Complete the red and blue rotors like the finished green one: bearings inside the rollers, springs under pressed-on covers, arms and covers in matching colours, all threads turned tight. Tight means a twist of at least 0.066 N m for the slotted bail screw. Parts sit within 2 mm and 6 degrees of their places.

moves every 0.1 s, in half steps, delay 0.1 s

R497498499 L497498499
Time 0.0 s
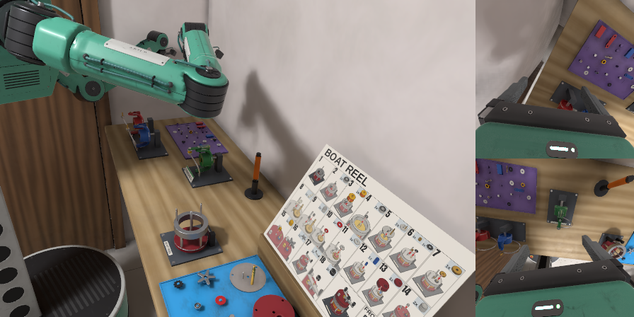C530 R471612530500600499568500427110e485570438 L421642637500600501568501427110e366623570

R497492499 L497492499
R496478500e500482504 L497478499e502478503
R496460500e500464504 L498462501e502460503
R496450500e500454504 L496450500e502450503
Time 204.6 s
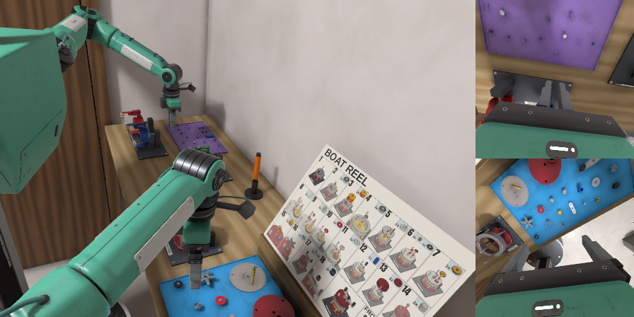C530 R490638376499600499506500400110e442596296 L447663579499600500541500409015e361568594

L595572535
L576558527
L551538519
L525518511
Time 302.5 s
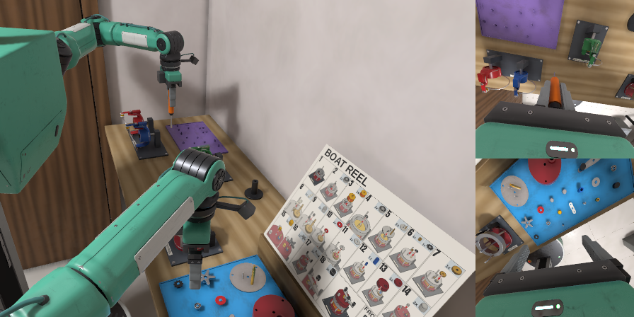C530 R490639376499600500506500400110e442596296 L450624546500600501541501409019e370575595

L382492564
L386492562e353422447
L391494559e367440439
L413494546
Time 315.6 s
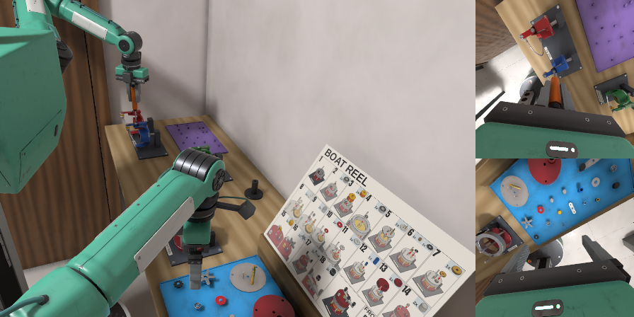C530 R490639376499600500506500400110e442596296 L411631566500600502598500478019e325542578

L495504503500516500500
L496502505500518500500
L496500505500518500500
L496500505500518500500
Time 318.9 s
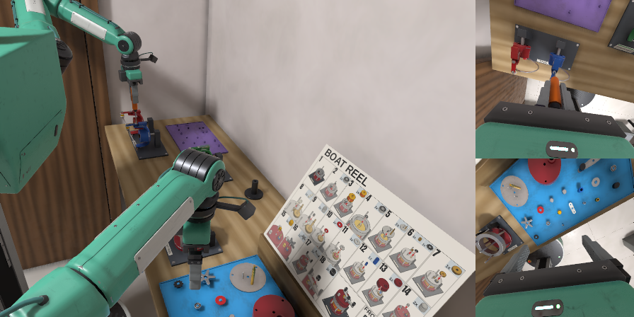C530 R490639376499600500506500400110e442596296 L411632566502600501546500411019e324542577

L497502499500534500500
L497502499500534500500
L497502499500536500500
L497502499500536500500
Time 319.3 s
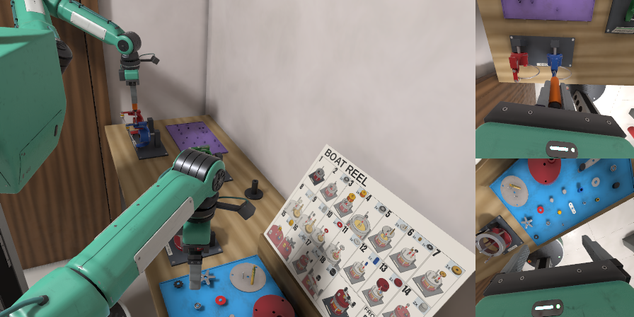C530 R490639376499600500506500400110e442596296 L411632566502600501524500403019e324542577

L497502499501534502500
L497502499501534502500
L497502499500532500500
L497502499500524500500
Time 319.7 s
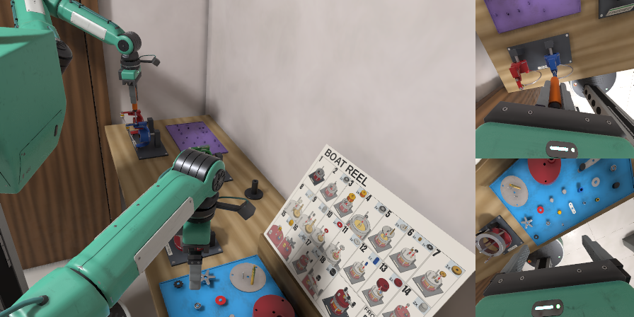C530 R490639375499600500506500400110e442596296 L411632566502600500500500400019e324542577

L497502499500516500500
L497502499500512500500
L497502499500512500500
L497500499500514500500
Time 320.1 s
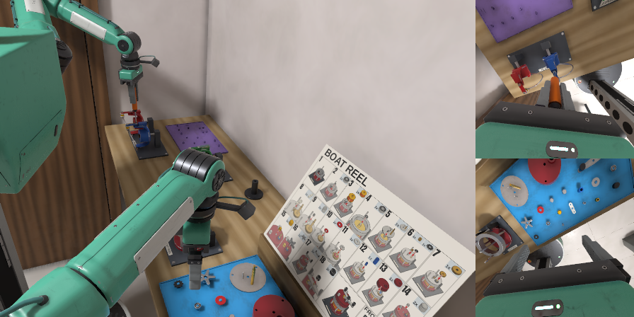C530 R490639376499600500506500400110e442596296 L411632566502600500488500401019e324542577

L497502499500514500500
L497502499501512502500
L497502499501512502500
L498502501500512500500
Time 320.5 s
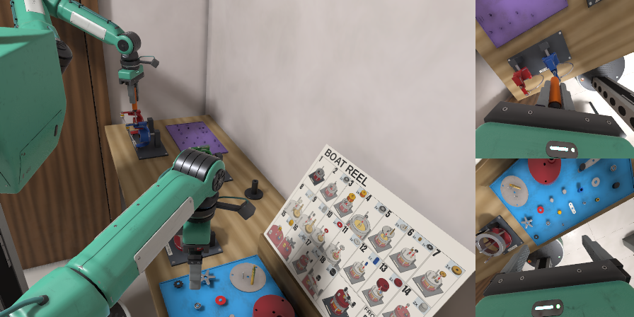C530 R490639376499600500506500400110e442596296 L411632565502600500479500402019e324542577

L498502501500512500500
L497502499500514500500
L497502499500514500500
L497502499500514500500
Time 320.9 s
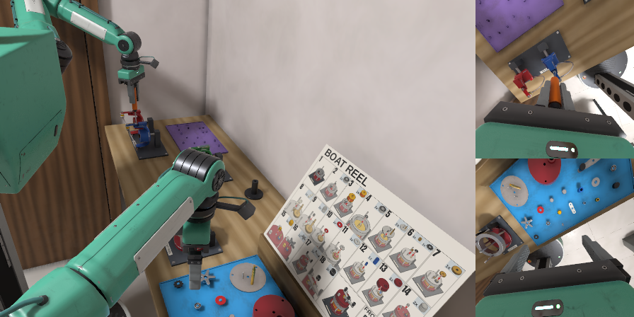C530 R490639376499600500506500400110e442596296 L411632565502600499472500404019e324542577

L497502499500512500500
L497500499500512500500
L498502501500514500500
L498502501501514502500
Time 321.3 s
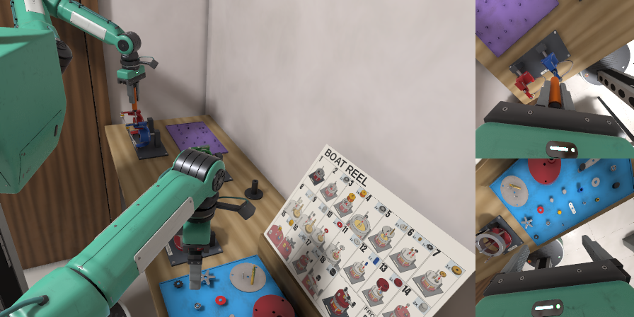C530 R490639376499600500506500400110e442596296 L411632565502600499464500407019e323542577

L497502499501514502500
L497502499500512500500
L497502499500512500500
L497498499500498500500
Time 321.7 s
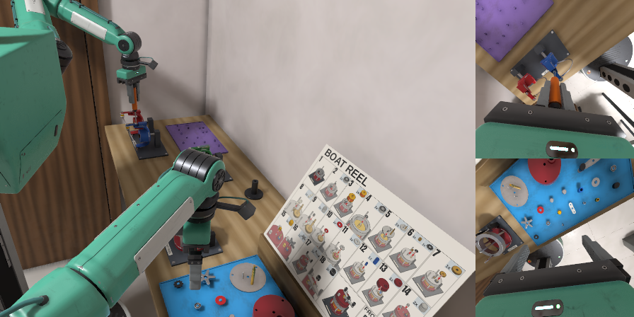C530 R490639376499600500506500400110e442596296 L411632565502600499456500410019e324542577

hold
hold
hold
hold
L497498499500496500500
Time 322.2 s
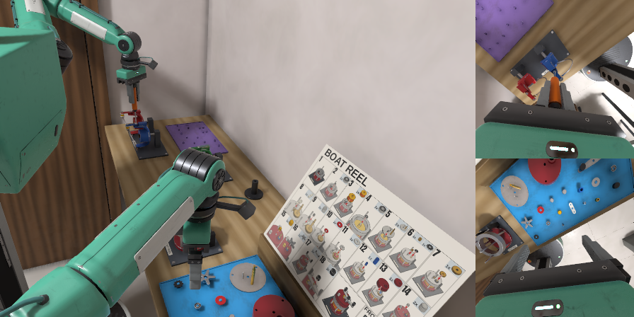C530 R490639376499600500506500400110e442596296 L411632566502600499457500410019e324542577

L497496499500492500500
L497486499500492500500
L497476502500494500500
L486474513500478500500
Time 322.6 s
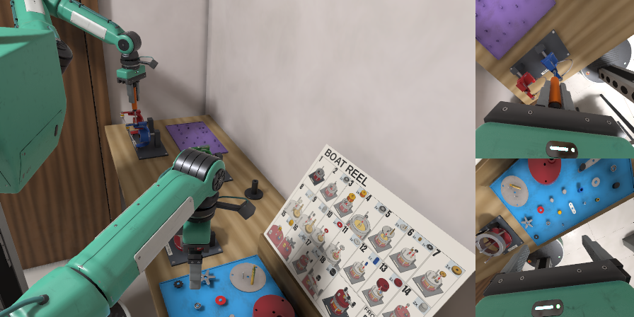C530 R490638376499600500506500400110e442596296 L411631566502600499461500408019e323542577

L476478526500458500500
L467484538500442500500
L459490545500434500500e468482470
L457494549500428500500e471484470
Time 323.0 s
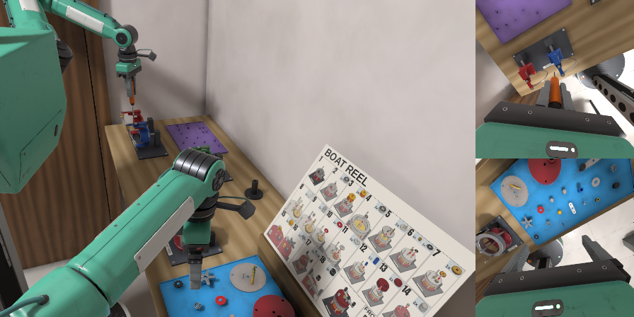C530 R490638376499600500506500400110e442596296 L407627571502600499486500401019e319538572

L458498548500426500500e478482474
L460500547501426502500e484480477
L461502544501428502500
L459506545500430500500
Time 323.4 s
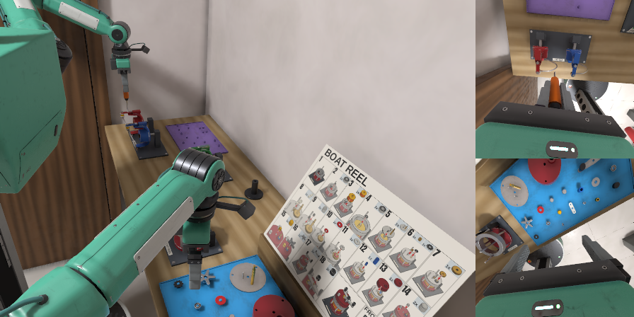C530 R490639376499600500506500400110e442596296 L398626581502600500538500408019e313535566

L461512544502436499500
L469518534502450499500
L482518520500468500500
L491512508500486500500
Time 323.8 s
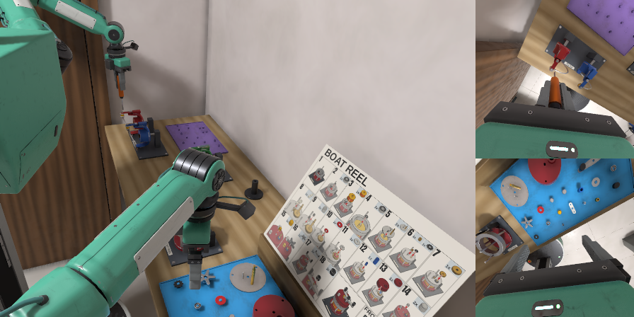C530 R490638376499600500506500400110e442596296 L391629589501600501575500434019e312532563

hold
hold
hold
hold
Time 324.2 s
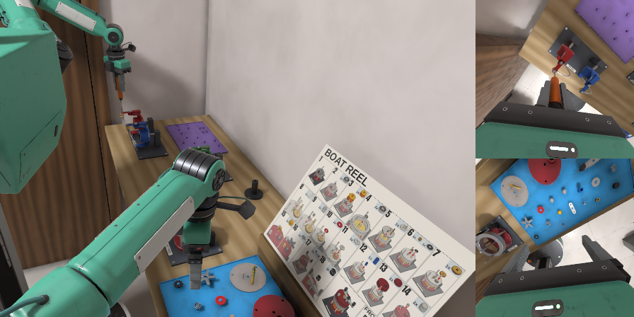C530 R490639376499600500506500400110e442596296 L390631591501600501579500438019e312531563

hold
L499500498
L499504498
L500506500500506500500
L499504503500514500500
L499504503500518500500
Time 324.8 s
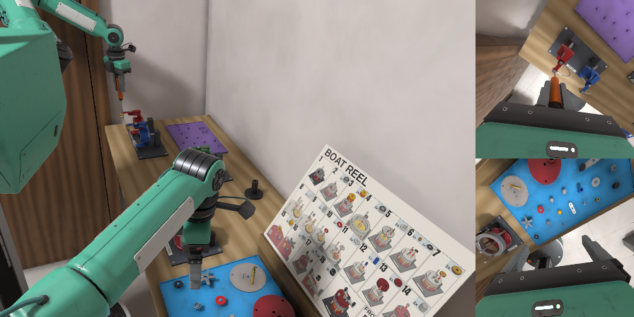C530 R490638376499600500506500400110e442596296 L390631591501600501578500437019e312532563

L499502505502518499500
L499502505502518499500
L498502504500518500500
L497502499500518500500
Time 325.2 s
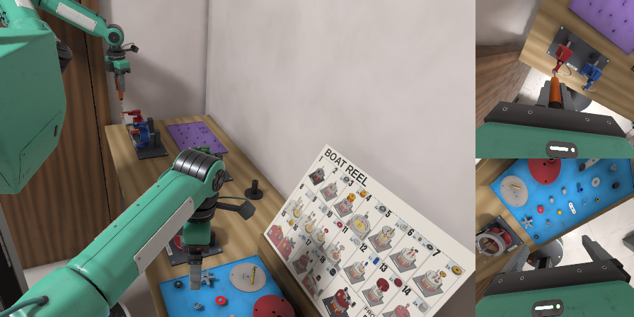C530 R490639375499600500506500400110e442596296 L390631591501600501569500428019e312533564

L497502495502518499500
L498500492502516499500
L498500492500516500500
L499502494500518500500
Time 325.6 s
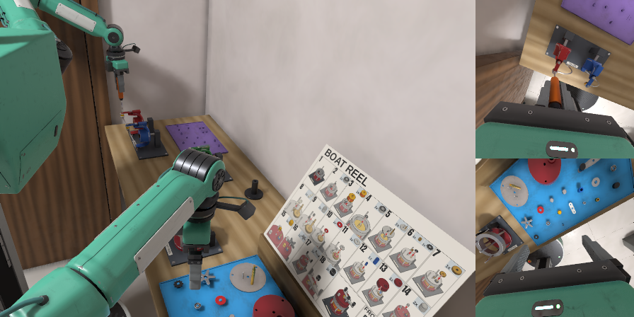C530 R490639376499600500506500400110e442596296 L390631591502600501560500420019e311533563

L499502494500518500500
L497500495498518501500
L497500499498518501500
L498498501498518501500
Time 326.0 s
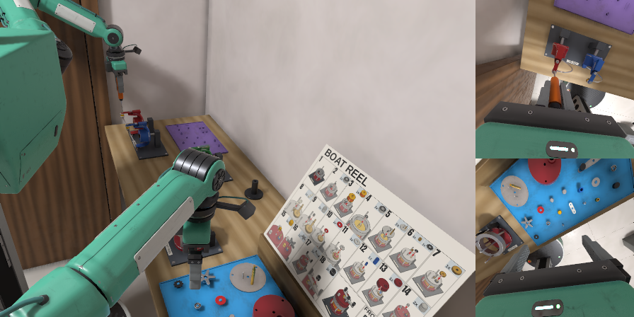C530 R490639376499600500506500400110e442596296 L390632590501600502549501413019e311533563

L498500504498518501500
L498500504500518500500
L498500504502516499500
L498502501502516499500
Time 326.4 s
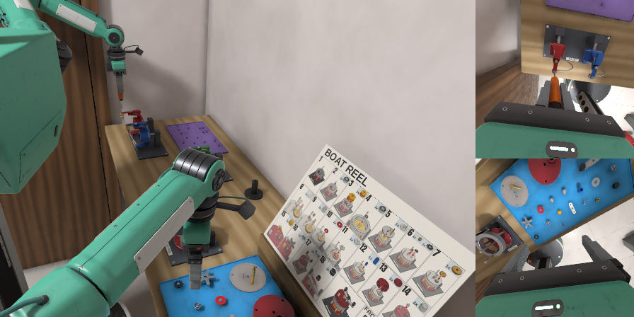C530 R490639376499600500506500400110e442596296 L390632591501600500538500407019e311535564

L497498499500498500500
hold
hold
hold
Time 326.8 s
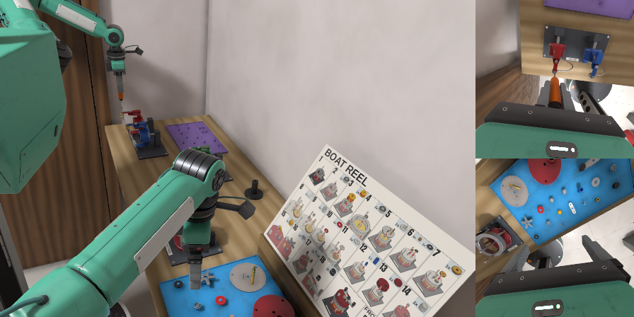C530 R490639376499600500506500400110e442596296 L390632591501600500537500407019e311535564

hold
L499498498500496500500
L499496498500492500500
L499486498500492500500
L500476493
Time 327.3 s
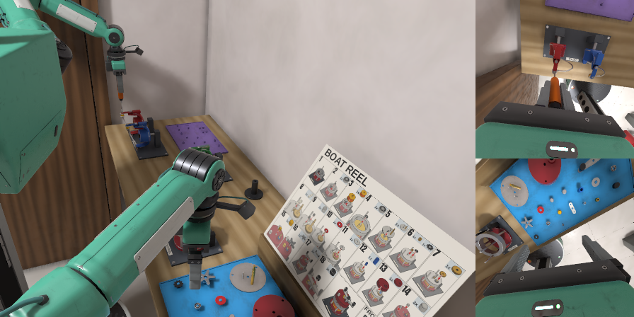C530 R490638376499600500506500400110e442596296 L390632591501600500539500408019e311534564

L506474475500494500500
L516478456500490500500
L529486430500484500500
L538494411502480499500e520492511
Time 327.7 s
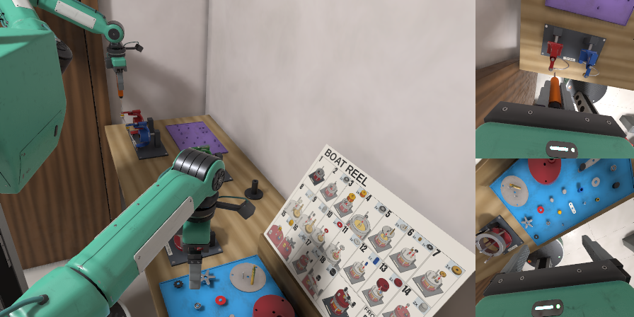C530 R490638376499600499506500400110e442596296 L392627587501600500544500410019e311532563

L542502401502476499500e529496522
L539508403499478498500e538502529
L528518428499484498500e536504530
L516524456499490498500
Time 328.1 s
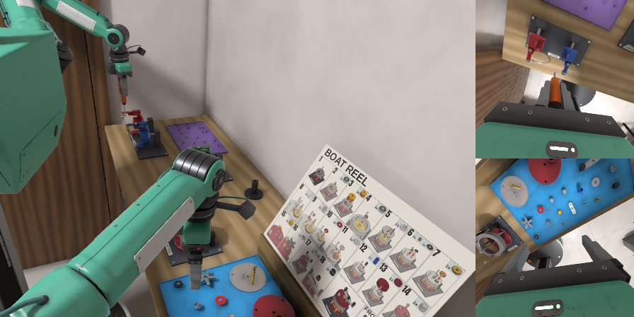C530 R490638376499600500506500400110e442596296 L401628568501600502557501418019e317530566

L508516482
L500504493500498500500
L497498499
hold
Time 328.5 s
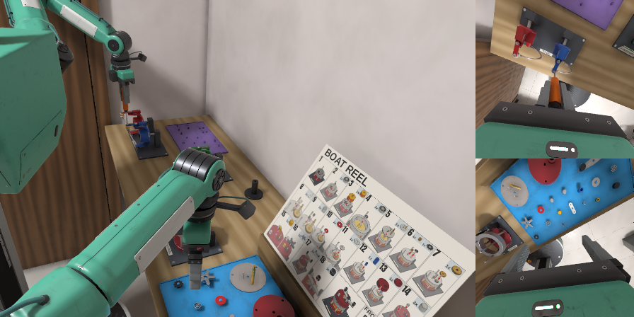C530 R490639376499600500506500400110e442596296 L403631562501600501561500421019e321532570

hold
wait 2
L498498501
hold
L497498499
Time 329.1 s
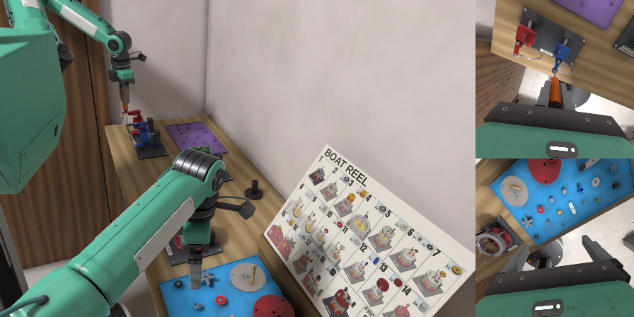C530 R490639376499600500506500400110e442596296 L403631562501600502561501421019e321532570

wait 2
L497500499
L497502499
L497504499500504500500
L498504501500510500500
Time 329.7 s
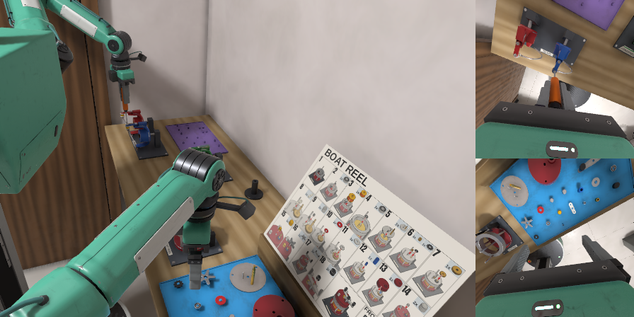C530 R490639376499600500506500400110e442596296 L403631562501600502561501421019e321532570

L499504503500516500500
L500504504500518500500
L499502505500518500500
L499502505502518499500
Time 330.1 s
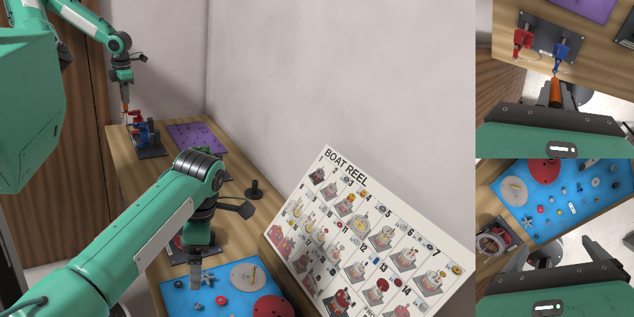C530 R490639375499600500506500400110e442596296 L403631563501600501553500415019e321532570

L499502503502516499500
L498500501502516499500
L496500498502518499500
L497502495502518499500
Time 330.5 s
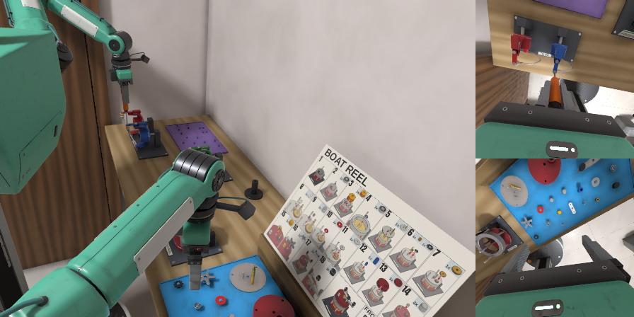C530 R490639375499600500506500400110e442596296 L403631563501600500543500410019e321532570

L496500493502518499500
L496500493500518500500
L497500495498518501500
L498502497498516501500
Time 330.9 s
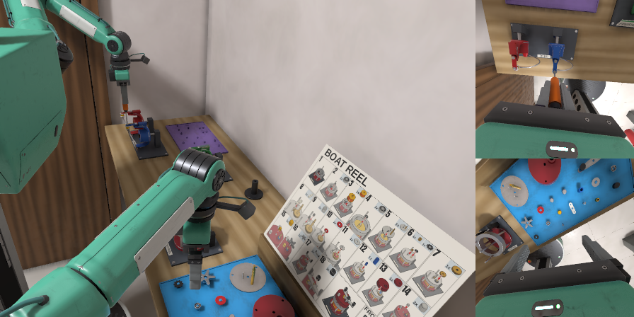C530 R490639376499600500506500400110e442596296 L403631562502600502530501405019e320532570

L498502501498516501500
L499500503498518501500
L499498503498518501500
L500498504500518500500
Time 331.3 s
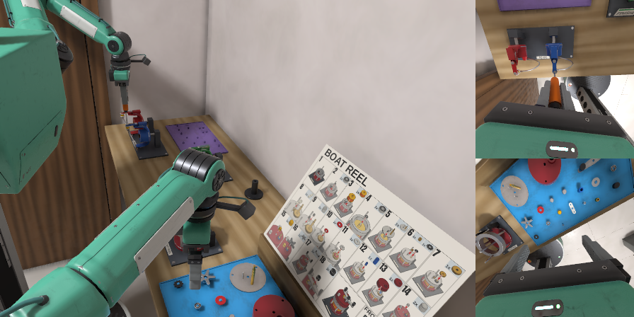C530 R490639376499600500506500400110e442596296 L403632562502600501518500402019e321532570

L498500504502516499500
L498502501502518499500
L496502498503518498500
L498502497502518499500
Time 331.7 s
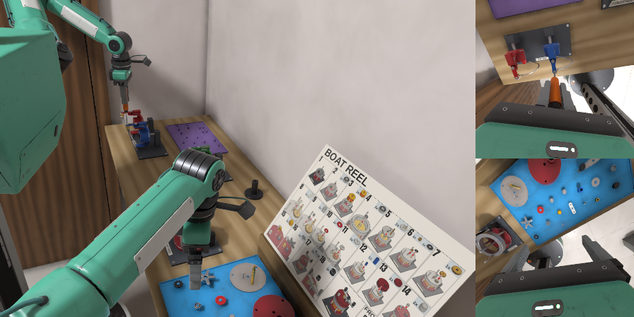C530 R490639375499600500506500400110e442596296 L403632563501600500506499400019e320533570

L497502495500516500500
L497500495500512500500
L497500495500508500500
L498498501500498500500
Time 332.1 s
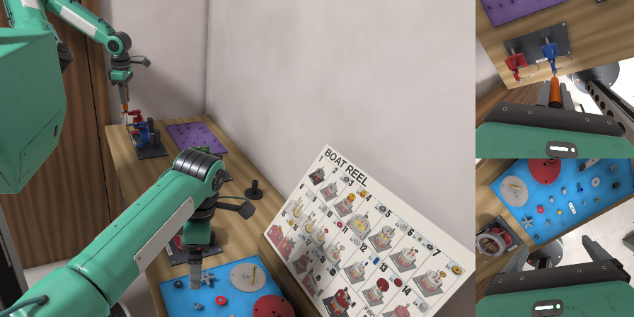C530 R490639376499600500506500400110e442596296 L403632562502600501497501400019e320533570

hold
hold
hold
hold
L499498498500494500500
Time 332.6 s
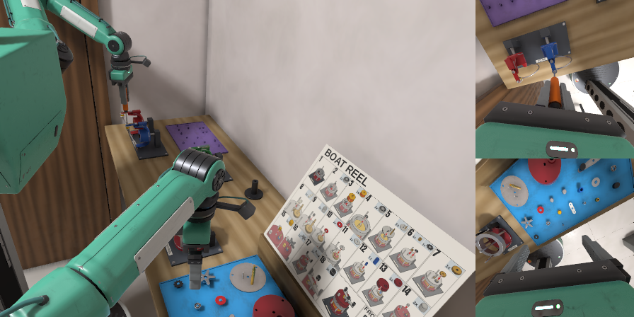C530 R490639376499600500506500400110e442596296 L403632562501600500497500400019e320533570

L499496498500490500500
L499486498
L504474495
L524470486
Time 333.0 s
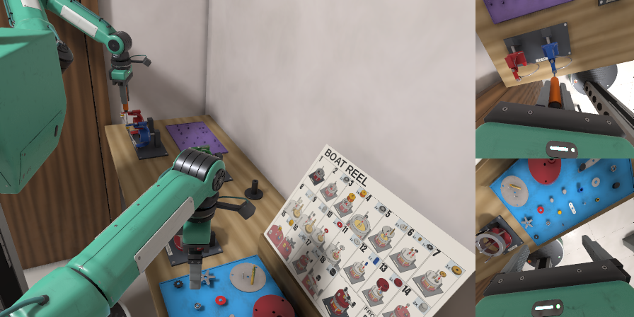C530 R490639376499600500506500400110e442596296 L403631562501600500502500400019e320532570

L549476474
L579486461
L601492450e606566582
L610496447499502498500e621592584
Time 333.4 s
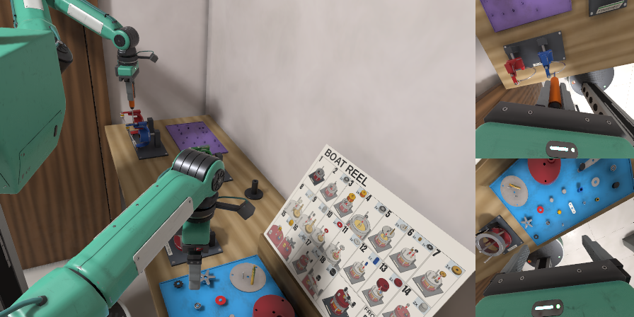C530 R490638375499600500506500400110e442596296 L413626557501600501502501400019e329535576

L611496444
L607498445
L601498448
L598498450
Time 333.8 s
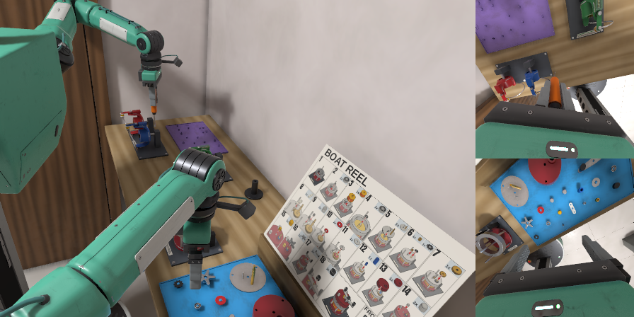C530 R490639376499600499506500400110e442596296 L436625546501600500501500400019e355558592

L596498451
L601500448500502500500e654650475
L607500445e652608460
L611498440e647558454
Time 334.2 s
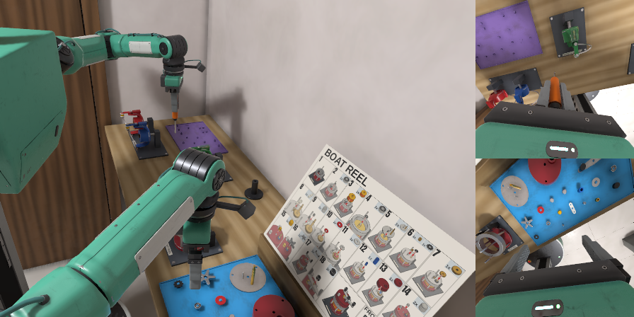C530 R490638376499600499506499400110e442596296 L457626537501600500501500400019e385590593

L614498441e632510456
L612500442501502497500e616480458
L611508444e612492446
L609522445e603514438
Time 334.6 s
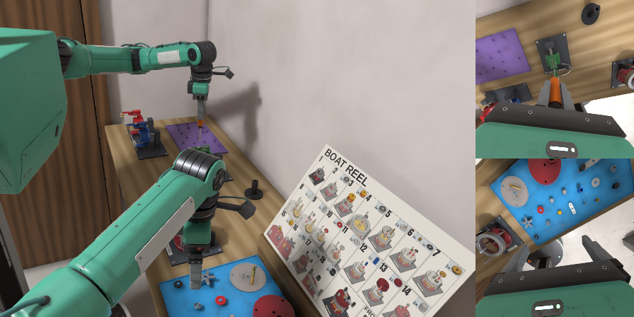C530 R490638376499600499506500400110e442596296 L481626525501600501500501400019e413595583

L607538449499502498500e590522436
L604548451
L604552451
L601552450
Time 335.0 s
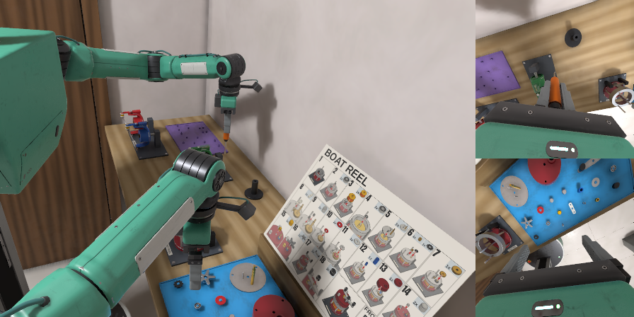C530 R490639375499600499506500400110e442596296 L504632514501600501499501400019e432599570

L597552452
L585546460501502497500
L563536470
L539520484
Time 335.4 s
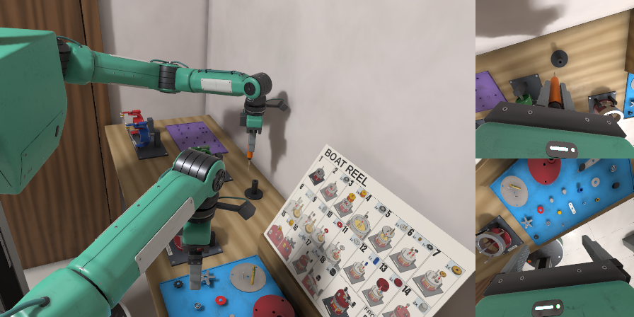C530 R490639375499600500506500400110e442596296 L524643503501600501498501400019e447602554

L516508495
hold
L497500502
hold
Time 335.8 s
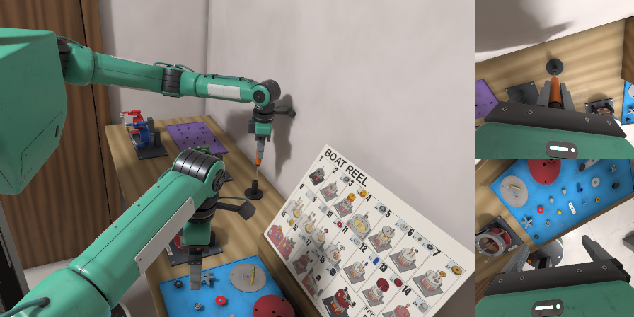C530 R490639375499600500506500400110e442596296 L530645501502600501498501400019e450603550

L498502501
L497504502
L496506500
L496506500
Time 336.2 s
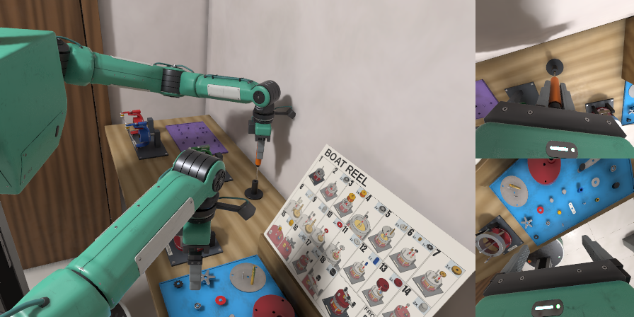C530 R490639375499600500506500400110e442596296 L530646501502600501498501400019e450603550

L497506502
L498506501
L498506501
L497506499
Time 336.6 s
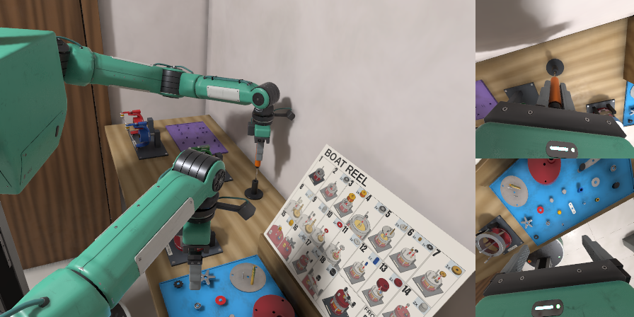C530 R490639375499600500506500400110e442596296 L529648501502600501498501400019e449604550

L497504499
L497502499
hold
hold
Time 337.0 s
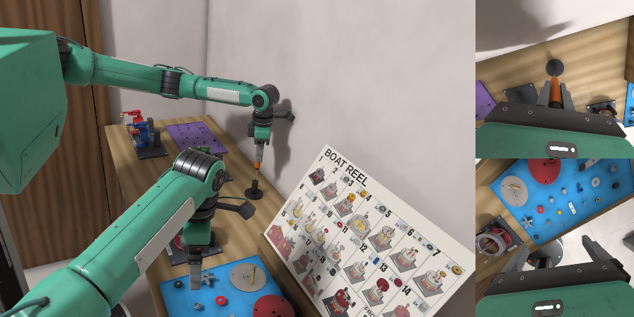C530 R490639375499600500506500400110e442596296 L529649501502600501498501400019e449605550

hold
L498516501
L498534501
L498546501
L498544501
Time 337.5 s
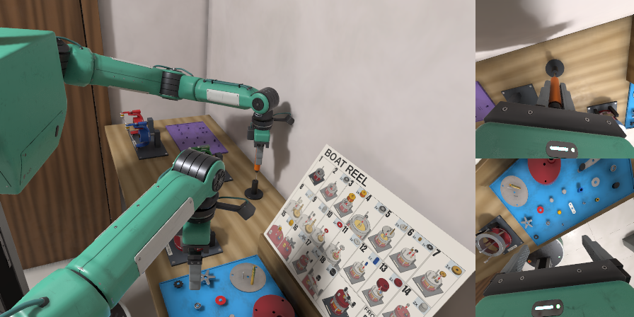C530 R490639375499600500506500400110e442596296 L529651501502600501498501400019e449606549

L498534501
L498520501
L498506501
L498502501499500498526
